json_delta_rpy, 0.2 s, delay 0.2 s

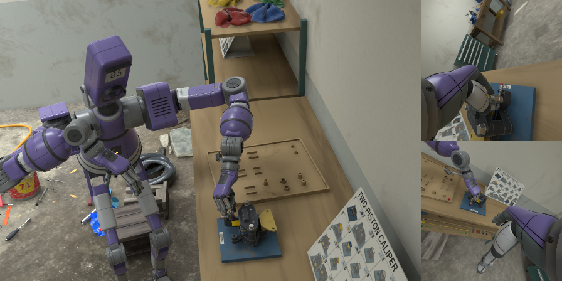R 481 -55 1089, 0 1 -100, 67 74 1, 96, tips 15 -12 123, 21 106 124, 4 106 125, -13 107 122. L 571 265 912, 37 16 -92, -46 88 -4, 9, tips 16 -29 124, 16 -64 125, 6 -43 71, -10 -41 63. Base. Camera 1690 -210 2014, -78 30 -55, 40 91 -7

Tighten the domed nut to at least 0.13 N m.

{"left": {"position": {"x": -0.1, "y": -0.1, "z": 0.3}, "rotation": {"roll": 0.0, "pitch": 0.1, "yaw": 14.2}, "grip": 0.13, "thumb": {"thumb_x": 2.0, "thumb_y": -2.2, "thumb_z": -0.8}, "index": {"index_x": 0.3, "index_y": 1.3, "index_z": -0.8}}}
